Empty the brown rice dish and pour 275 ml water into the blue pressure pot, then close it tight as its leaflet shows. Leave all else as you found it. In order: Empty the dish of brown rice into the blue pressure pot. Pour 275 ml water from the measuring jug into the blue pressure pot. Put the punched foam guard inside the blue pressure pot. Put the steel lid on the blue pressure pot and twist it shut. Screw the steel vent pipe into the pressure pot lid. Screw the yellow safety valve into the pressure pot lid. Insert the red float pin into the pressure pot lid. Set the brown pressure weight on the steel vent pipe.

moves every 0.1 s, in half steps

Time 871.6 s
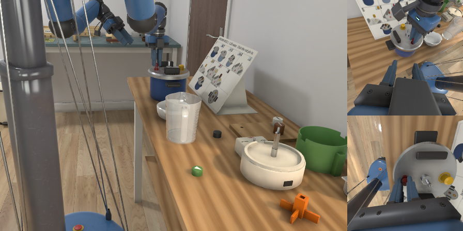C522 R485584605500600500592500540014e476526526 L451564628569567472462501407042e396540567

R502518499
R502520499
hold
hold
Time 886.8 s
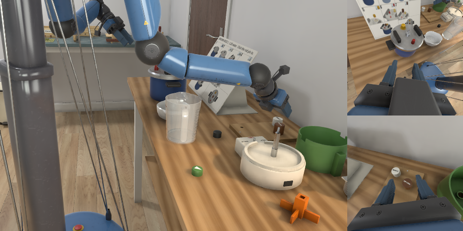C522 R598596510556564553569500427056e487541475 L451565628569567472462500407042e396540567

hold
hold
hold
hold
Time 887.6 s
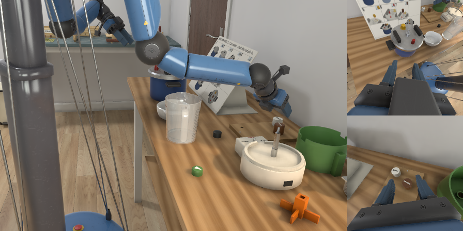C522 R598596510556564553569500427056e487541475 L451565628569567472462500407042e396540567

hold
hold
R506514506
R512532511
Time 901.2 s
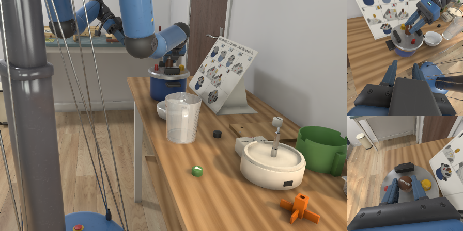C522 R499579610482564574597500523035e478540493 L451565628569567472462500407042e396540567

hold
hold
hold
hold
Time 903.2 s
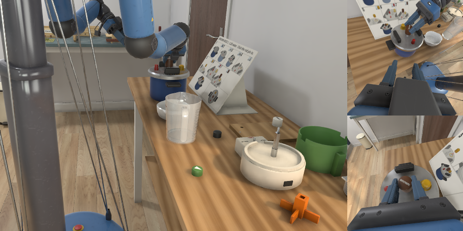C522 R499579610482564574597500523035e478540493 L451565628569567472462500407042e396540567

hold
hold
hold
hold
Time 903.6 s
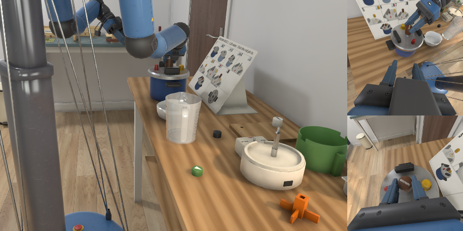C522 R499579610482564574597500523035e478540493 L451565628569567472462500407042e396540567

hold
R500500500500500500523
hold
hold
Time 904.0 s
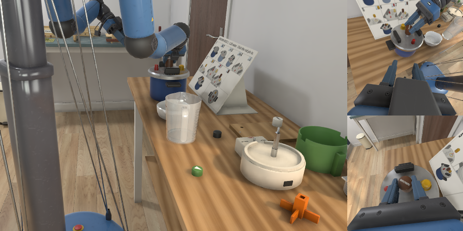C522 R499579610482564574597500523035e478540493 L451565628569567472462500407042e396540567

hold
hold
hold
R501496497
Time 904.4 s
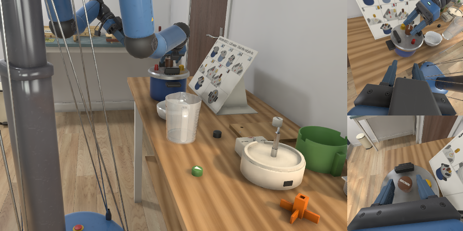C522 R499579611482564574597500523058e478540493 L451565628569567472462500407042e396540567

R501484490
R503470479
R509452466
R513440454500500500505
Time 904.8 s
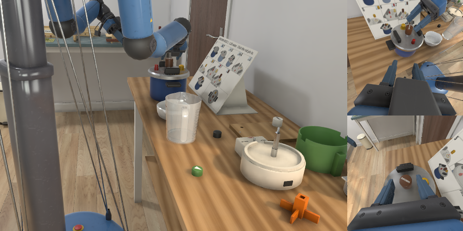C522 R500572606482564574597500523058e477541490 L451565628569567472462500407042e396540567

R514436444
R516438435500500500510
R517440433
R515444434500500500505
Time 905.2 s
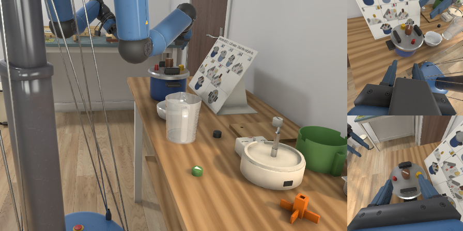C522 R503558592483564575597500523068e474542482 L451565628569567472462500407042e396540567

R513454446
R510468463
R503484482
hold
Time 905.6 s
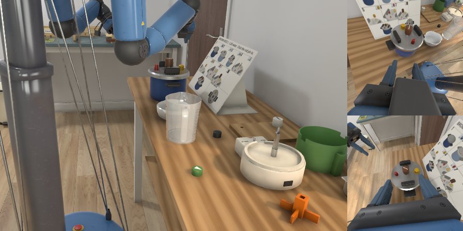C522 R505551583483564575597500523070e473542478 L451565628569567472462500407042e396540567

R501500502
hold
hold
hold
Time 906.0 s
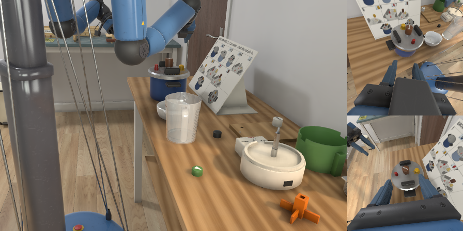C522 R505551584483564574597500523070e473542479 L451565628569567472462500407042e396540567

hold
hold
hold
hold
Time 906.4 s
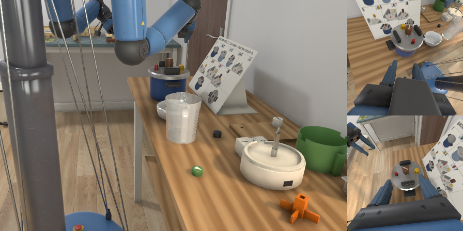C522 R505551584483564574597500523070e473542479 L451565628569567472462500407042e396540567

hold
hold
hold
hold
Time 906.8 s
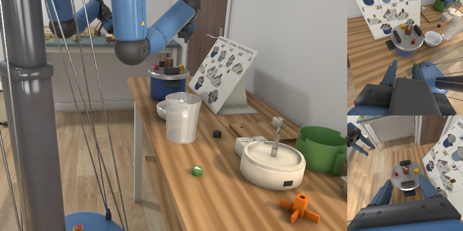C522 R505551584483564574597500523070e473542479 L451565628569567472462500407042e396540567

hold
hold
hold
hold
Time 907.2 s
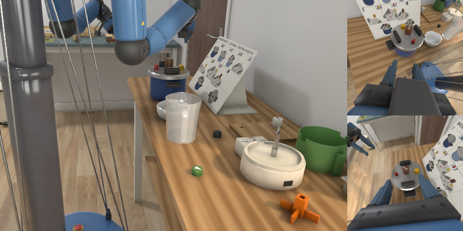C522 R505551584483564574597500523070e473542479 L451565628569567472462500407042e396540567

hold
hold
hold
hold
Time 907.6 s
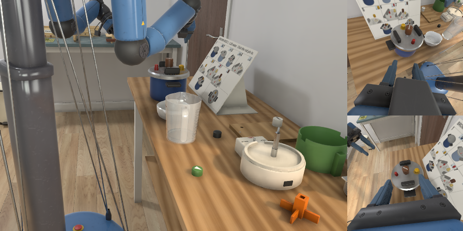C522 R505551584483564574597500523070e473542479 L451565628569567472462500407042e396540567

hold
hold
hold
hold
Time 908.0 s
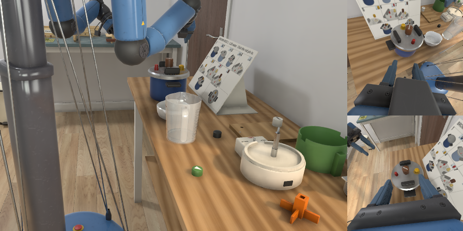C522 R505551584483564574597500523070e473542479 L451565628569567472462500407042e396540567

hold
hold
hold
hold
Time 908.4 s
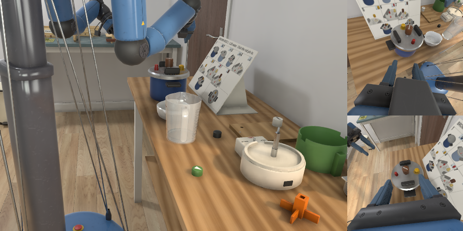C522 R505551584483564574597500523070e473542479 L451565628569567472462500407042e396540567

hold
hold
hold
hold
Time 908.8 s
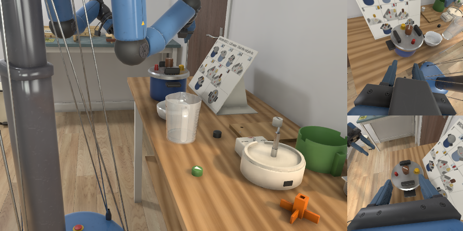C522 R505551584483564574597500523070e473542479 L451565628569567472462500407042e396540567

hold
hold
hold
hold
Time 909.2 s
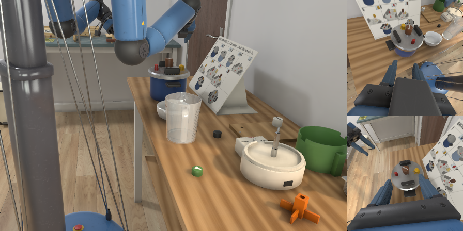C522 R505551584483564574597500523070e473542479 L451565628569567472462500407042e396540567

hold
hold
hold
hold
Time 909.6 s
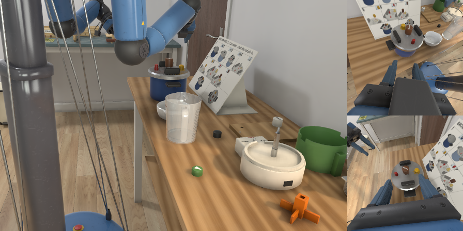C522 R505551584483564574597500523070e473542479 L451565628569567472462500407042e396540567

done
